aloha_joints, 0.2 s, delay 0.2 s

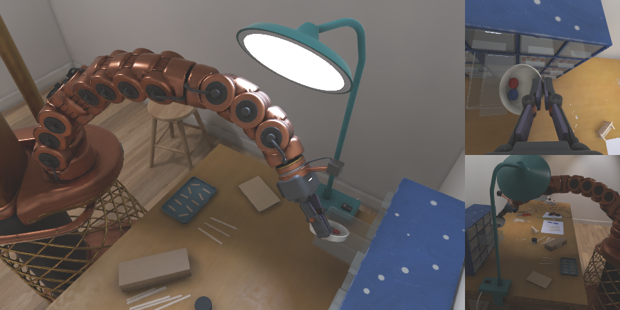R joints 17 17 9 10 -42 16 -158, 698 -496 300, 34 -64 -69, -69 -67 28, 4. Torso joints 538. Camera 462 -867 928, 10 70 -71, 99 -17 -3
[0.289, 0.298, 0.153, 0.179, -0.726, 0.287, -2.753, 0.04, 0.538]

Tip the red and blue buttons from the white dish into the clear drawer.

[0.367, 0.291, 0.069, 0.219, -0.902, 0.238, -2.723, 0.00, 0.538]
